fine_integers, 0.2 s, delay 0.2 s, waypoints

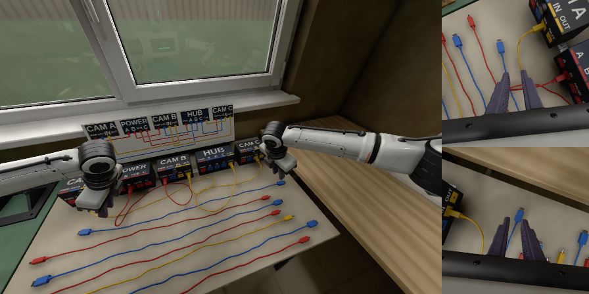R 570 -200 78, 22 -32 -92, -82 -57 0, 23. L 356 404 93, -5 39 -92, 99 13 0, 23. Base. Camera 154 7 563, 76 7 -65, 9 -100 0
57039,-19967,7791,25774,-13506,5220,2279,35600,40396,9264,-18605,-21149,-3763,2279,0,0,0

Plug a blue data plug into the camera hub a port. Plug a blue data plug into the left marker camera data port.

56847,-20469,6270,23744,-16231,4804,2279,31989,46855,6390,-16133,-22802,-3364,2279,24,9,6
